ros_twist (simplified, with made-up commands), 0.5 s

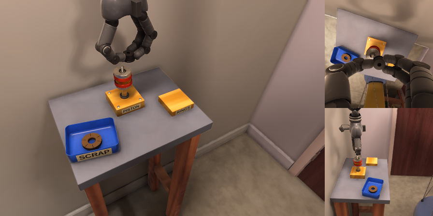R 832 -37 155, -1 0 -100, -3 -100 0, 19, tips 0 -23 158, 15 19 160, -15 19 160. Camera 428 280 476, 47 -54 -70, -72 -69 5

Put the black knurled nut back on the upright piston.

twist: {linear: {x: 0.008, y: 0.033, z: -0.004}, angular: {x: 0.01, y: 0.01, z: 1.75}}
gripper: {position: 0.004}
thumb: {thumb_x: 0.000, thumb_y: 0.000, thumb_z: 0.000}
index: {index_x: 0.000, index_y: 0.000, index_z: 0.000}
middle: {middle_x: 0.000, middle_y: 0.000, middle_z: 0.000}
